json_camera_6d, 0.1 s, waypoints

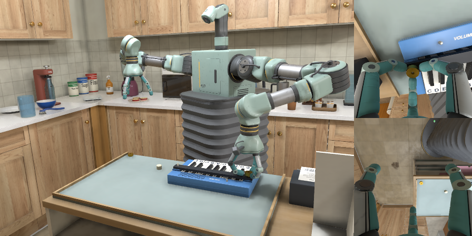R -211 -121 1525, 4 97 23, 55 17 -82, 142, tips 0 -82 147, 71 41 147, -71 41 147. L 244 196 1045, 4 97 23, -98 0 18, 30, tips 0 23 132, 19 -11 132, -20 -12 133. Base. Camera 505, -4 -97 -23
{"right": {"position": [-0.211, -0.121, 1.525], "rotation": [0.833, -0.165, 0.528, 0.551, 0.170, -0.817], "gripper": 0.142, "thumb": [0.000, -0.082, 0.147], "index": [0.071, 0.041, 0.147], "middle": [-0.071, 0.041, 0.147]}, "left": {"position": [0.244, 0.196, 1.045], "rotation": [-0.171, 0.235, -0.957, -0.985, -0.002, 0.175], "gripper": 0.030, "thumb": [0.000, 0.023, 0.132], "index": [0.019, -0.011, 0.132], "middle": [-0.020, -0.012, 0.133]}, "base": [0.000, 0.000, 0.000]}

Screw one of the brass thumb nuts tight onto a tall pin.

{"right": {"position": [-0.211, -0.121, 1.524], "rotation": [0.833, -0.163, 0.528, 0.551, 0.169, -0.817], "gripper": 0.142, "thumb": [0.000, -0.082, 0.147], "index": [0.071, 0.041, 0.147], "middle": [-0.071, 0.041, 0.147]}, "left": {"position": [0.244, 0.196, 1.046], "rotation": [0.774, 0.116, -0.623, -0.632, 0.205, -0.747], "gripper": 0.030, "thumb": [0.000, 0.023, 0.132], "index": [0.020, -0.012, 0.132], "middle": [-0.020, -0.012, 0.133]}, "base": [0.000, 0.000, 0.000]}
